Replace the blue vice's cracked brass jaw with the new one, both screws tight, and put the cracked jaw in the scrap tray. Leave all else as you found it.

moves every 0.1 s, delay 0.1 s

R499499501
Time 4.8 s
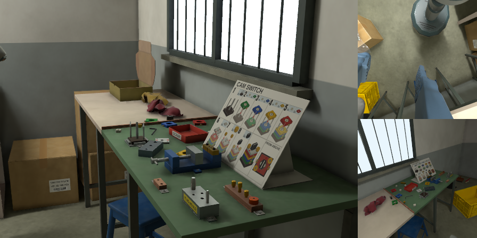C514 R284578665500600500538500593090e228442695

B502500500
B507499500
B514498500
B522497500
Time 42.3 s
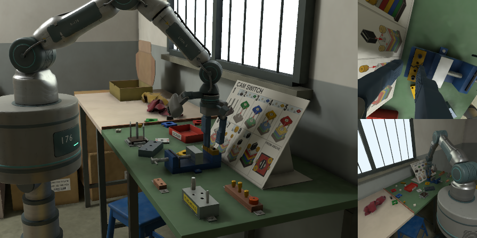C514 R528611582500600500407500462033e457481593

R494498522
R505499507
R509499492
R509499485
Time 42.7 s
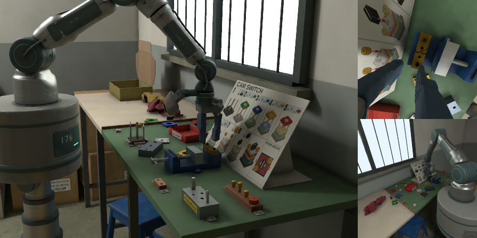C514 R526611588499600500407499463033e457480596

R510498481
R509499481
R504499487
R497498496
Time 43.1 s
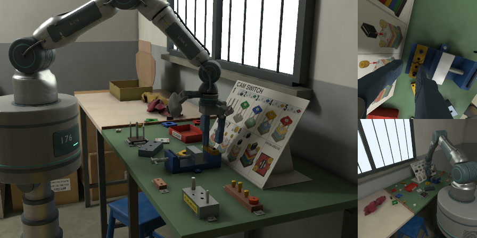C514 R529611581499600500407499462033e458483592

R487498514
R484497527
R493498522
R505499506
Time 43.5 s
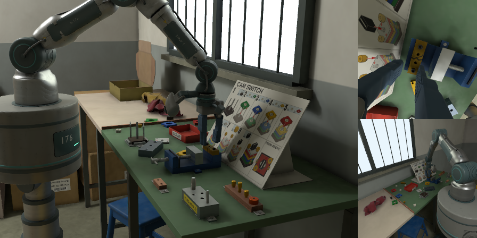C514 R525611588500600500407500462033e456479596

R509500492
R509499485
R510499481
R509499481
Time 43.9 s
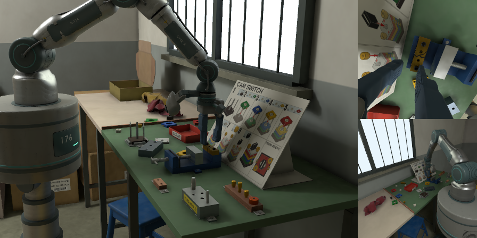C514 R527611585499600500407499463033e458482594

R504498487
R497498496
R487498514
R484498527
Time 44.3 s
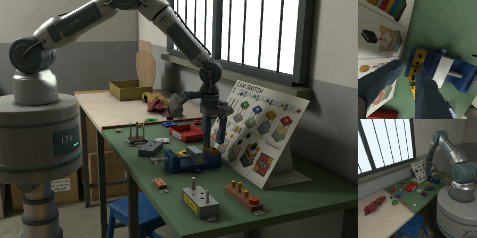C514 R528611582500600500407500462033e457481593

R493498522
R505499506
R509499492
R509499485
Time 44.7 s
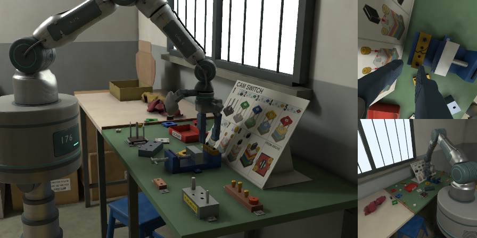C514 R526611588499600500407499463033e457480596

R510499481
R509499481
R504498487
R497498497
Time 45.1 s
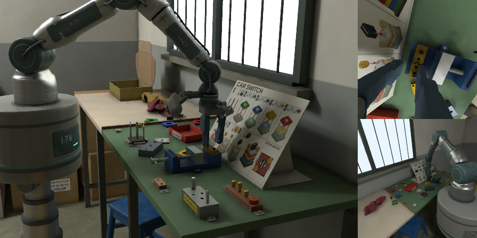C514 R529611581499600500407499462033e458483592

R487498514
R485498527
R493498521
R505499506
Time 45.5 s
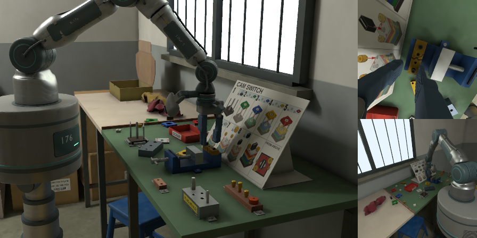C514 R525611588500600500407500462033e456479596

R509499492
R509499485
R510498481
R509498481
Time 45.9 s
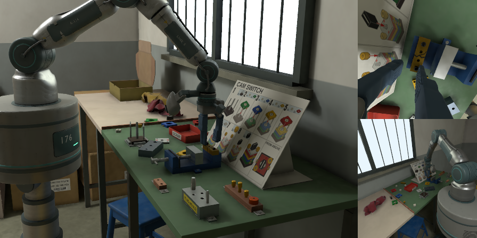C514 R527611585499600500407499463033e458482594

R503499487
R497498495
R493498499
hold
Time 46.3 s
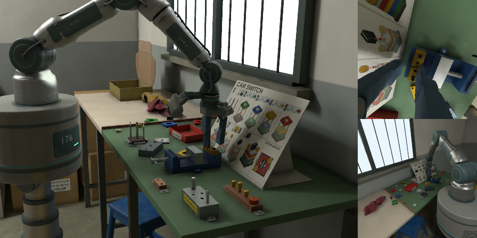C514 R528611581500600500407500462033e457481592

hold
hold
hold
hold
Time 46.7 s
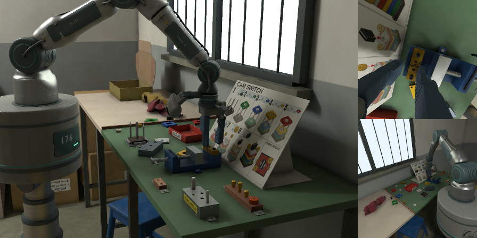C514 R528611581500600500407500462033e457481592

hold
hold
hold
hold
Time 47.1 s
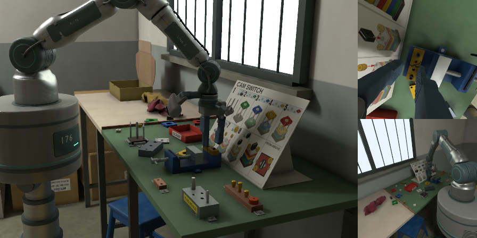C514 R528611581500600500407500462033e457481592

hold
R501499495
R502499490
R503500488
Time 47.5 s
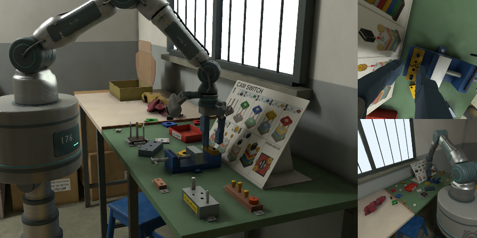C514 R528611579500600500407500462033e458482591

R504499489
R506499493
R508499495
R508499492
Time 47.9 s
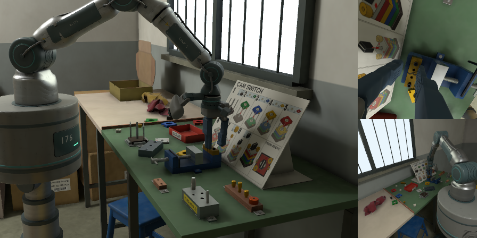C514 R531611576500600500407500462033e459485589

R508498487
R510498482
R509498482
R504498488
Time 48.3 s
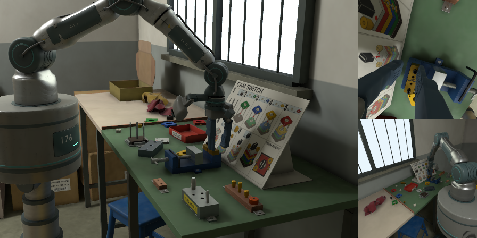C514 R533611570499600500407499462033e460488586

R496498497
R487498515
R484497528
R494498522
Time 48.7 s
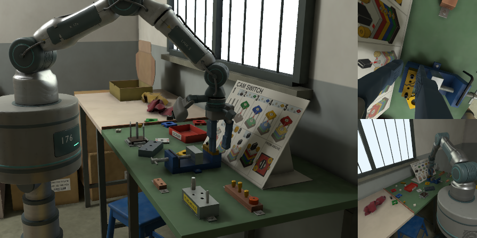C514 R531611572500600500407500462033e458484588

R505499506
R509500492
R509499485
R510499481
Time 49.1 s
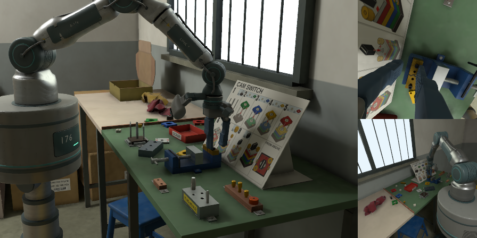C514 R531611574499600500407499463033e459486588

R509499481
R504499488
R497498497
R487498515
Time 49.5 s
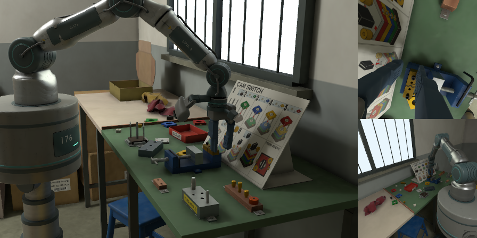C514 R534611568500600500407500462033e460488585

R484497527
R493498522
R505499506
R509500492
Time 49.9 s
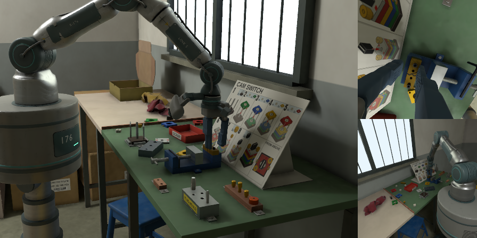C514 R531611576500600500407500462033e459484589

R509499485
R510498481
R509499481
R504499487
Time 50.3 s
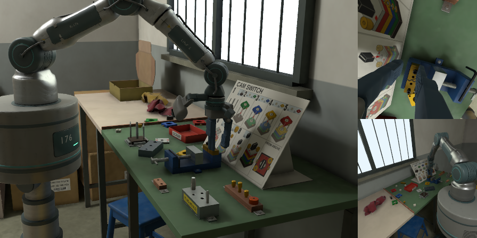C514 R533611570499600500407499462033e460488586

R497498497
R487498515
R484497528
R493498522
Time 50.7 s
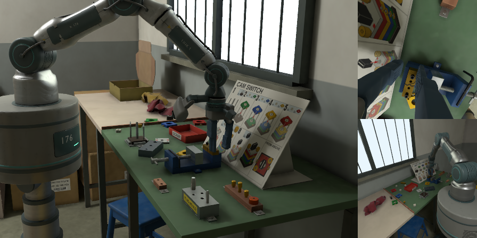C514 R531611572500600500407500462033e458484588

R505498506
R509500491
R509499484
R510499481
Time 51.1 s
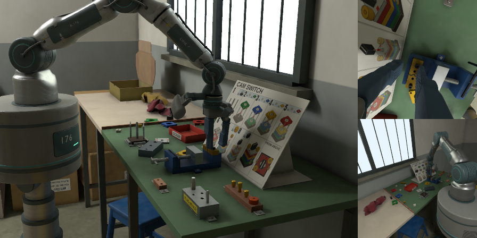C514 R532611574499600500407499463033e459486588

R509499482
R503499488
R497498496
R488498514
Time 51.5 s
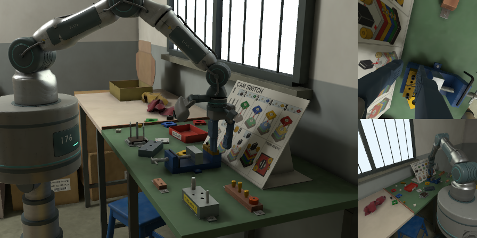C514 R534611568500600500407500462033e459488585

R485498527
R493498522
R505498507
R509500492
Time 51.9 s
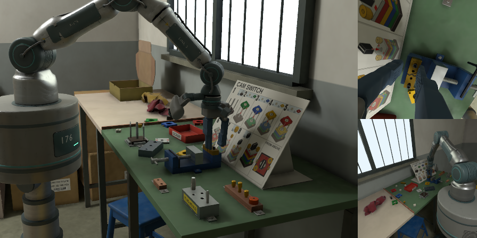C514 R531611576500600500407500462033e459484589

R509500485
R510499481
R509498481
R504498487
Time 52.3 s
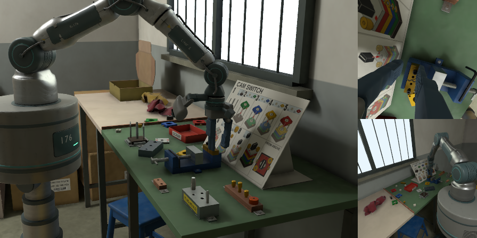C514 R533611570499600500407499462033e460488586

R497498495
R493494499
R494489501
R493485505
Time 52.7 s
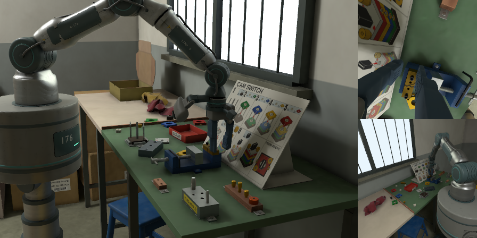C514 R533609568500600500407500462033e458486585

R490485511
R490487511
R491492509
hold
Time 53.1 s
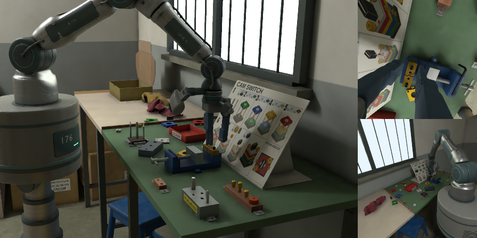C514 R530605572500600500407500462033e455480588

hold
hold
hold
R498501503
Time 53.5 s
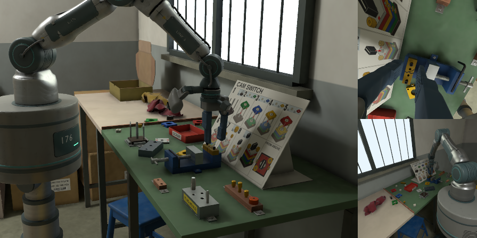C514 R529605572500600500407500462033e455480588

R496505507
R495511512501500500500
R494515514
R496518511
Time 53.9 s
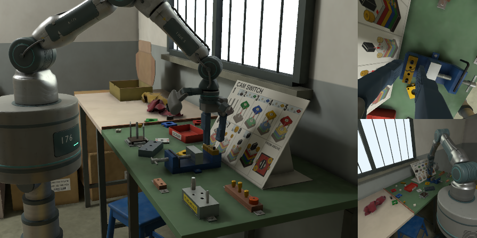C514 R527609577500600501407500462033e456481589

R497518505
R500513501
R501506501
hold
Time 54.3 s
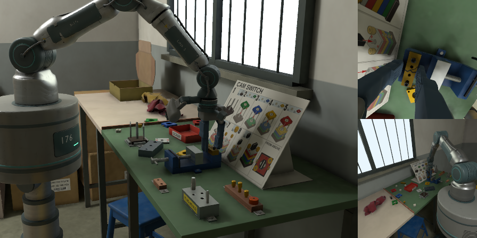C514 R527615578500600501407500462033e459484590

R500499500
R499498499500500500479
R499499499
R499499500
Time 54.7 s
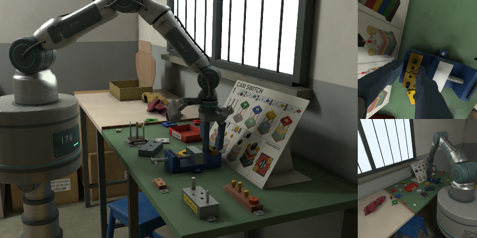C514 R528615578500600501407500462033e459485590

hold
hold
hold
hold
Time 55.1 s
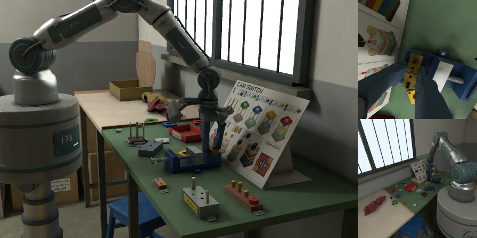C514 R528615578500600501407500462024e459485590

hold
hold
R499496500
R499494500
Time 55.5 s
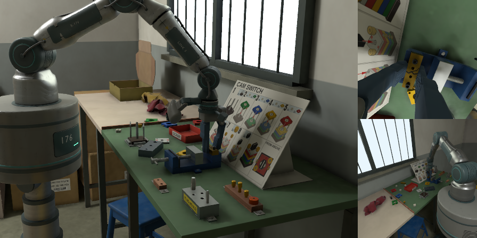C514 R528615578500600501407500462024e459485590

R499491500
R499491500
hold
R499496500
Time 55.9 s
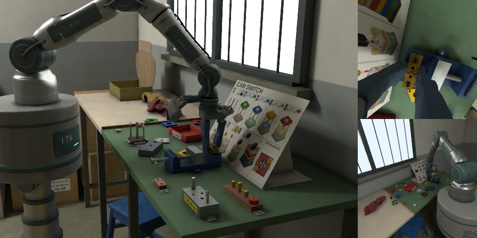C514 R528613578500600501407500462024e458483590

hold
hold
hold
hold
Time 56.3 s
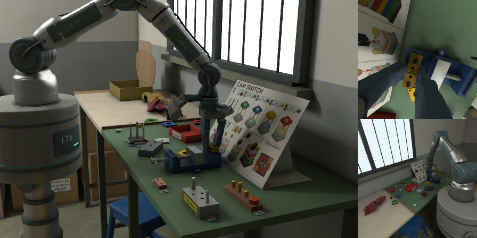C514 R528613578500600501407500462024e458483590

hold
hold
R498491499
R496485498
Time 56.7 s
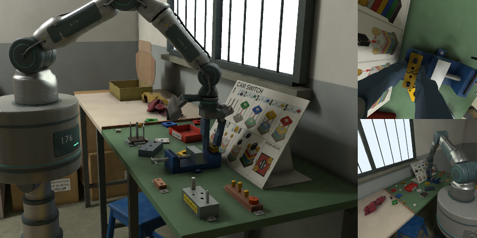C514 R528613578500600501407500462024e458482590

R488483495
R477486492
R468491488
R464496486
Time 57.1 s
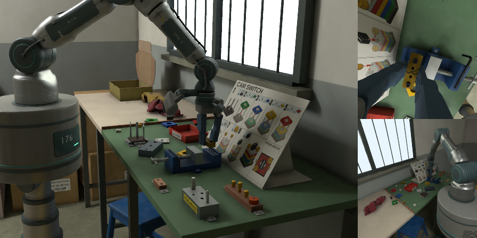C514 R522607576500600501407500462024e452475589

R473504490
R485508494
R495511499
R498509500
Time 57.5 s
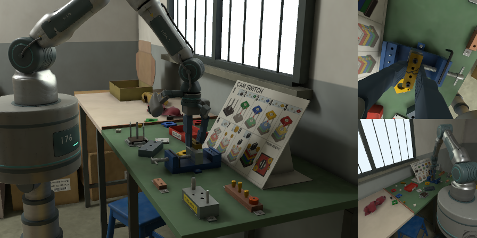C514 R513609572500600501407500463024e451473586

hold
hold
hold
hold
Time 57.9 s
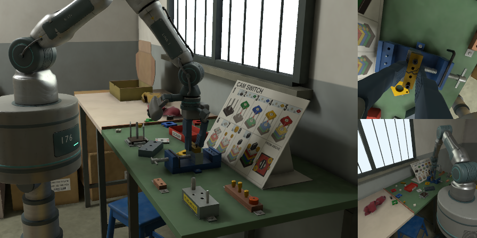C514 R512611572500600501407500462024e451474586

hold
hold
R499499500500500500510
hold
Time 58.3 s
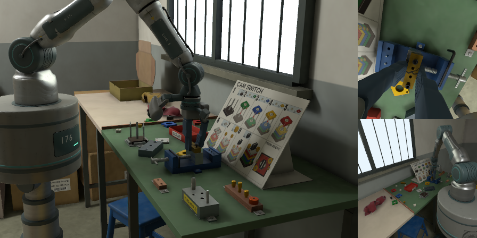C514 R513611572500600501407500462024e451474586

hold
R499498500
hold
hold
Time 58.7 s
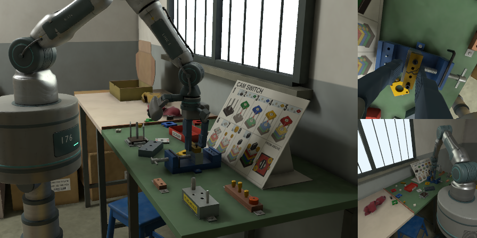C514 R513611572500600501407500463034e451474586

R498498500
R497497499
R497491499
R498485500
